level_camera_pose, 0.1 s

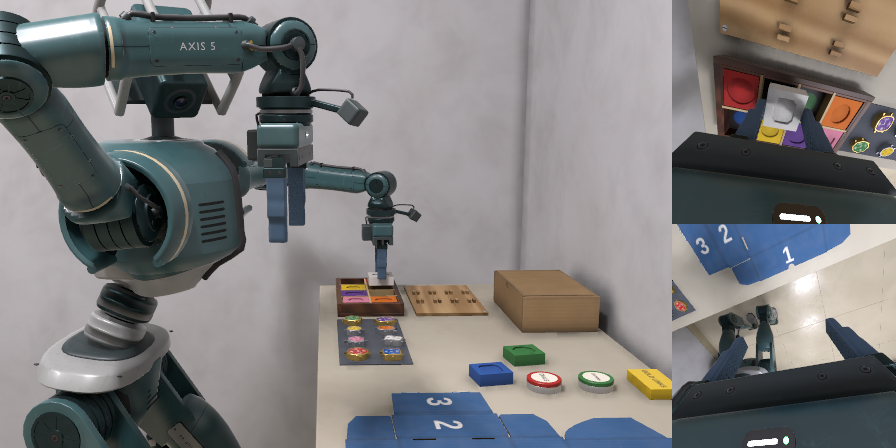R -59 133 823, 0 100 0, -12 0 -99, 110. L 105 376 1604, 0 100 -1, 3 -1 -100, 50. Base. Camera 1246, 0 16 99, 100 1 0
R485533456500600500488500401110 L526594651500600499503499400050 B500500500

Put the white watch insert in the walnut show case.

L526595654500600500501500400044
